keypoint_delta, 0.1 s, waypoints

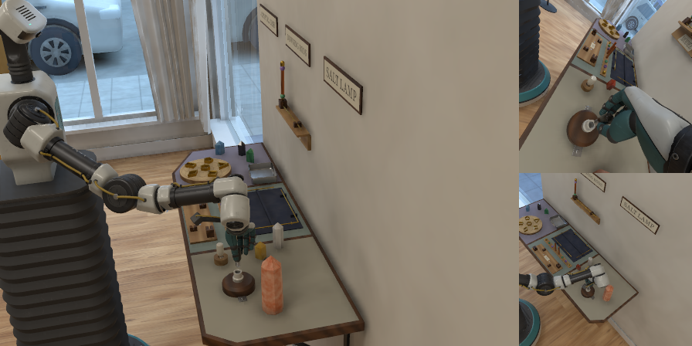R -107 933 1376, 0 100 0, 1 0 100, 14, tips 15 33 124, 22 61 125, 4 63 126, -13 57 122, -28 59 109. Base. Camera 1049, -2 44 90, 100 4 0

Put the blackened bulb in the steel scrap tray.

R501492499498500516498500488t501511497i499494499m501496498r500500500l500500500 B500500500
